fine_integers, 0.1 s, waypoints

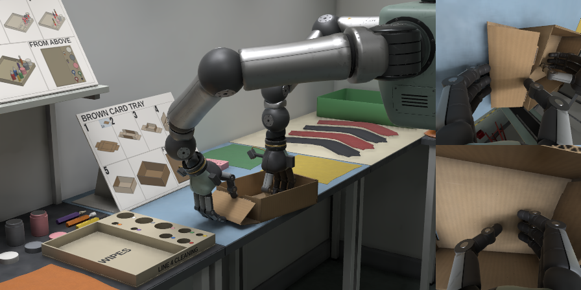R 471 -37 19, 0 -3 -100, -7 -100 3, 26, tips 0 -20 142, 23 24 145, 0 24 145, -23 24 145. L 529 147 46, -19 -57 -80, -23 -76 60, 58, tips 0 37 145, 23 -39 147, 0 -39 147, -23 -39 147. Base. Camera -358 1613 646, 51 -82 -25, -85 -52 -1
47093,-3675,1857,31079,-1162,55,2614,0,-1982,14194,2303,2410,14537,0,2402,14526,-2303,2443,14516,52935,14678,4567,24695,-3744,-1403,5848,0,3692,14478,2303,-3944,14690,0,-3926,14681,-2303,-3896,14665,0,0,0

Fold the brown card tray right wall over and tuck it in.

47026,-3864,995,31161,-1039,48,3717,0,-2855,14501,2303,2616,14692,0,2709,14681,-2303,2796,14626,53017,14559,4418,24538,-3739,-1439,5345,0,3540,14440,2303,-3643,14699,0,-3568,14672,-2303,-3623,14676,-27,-3,0
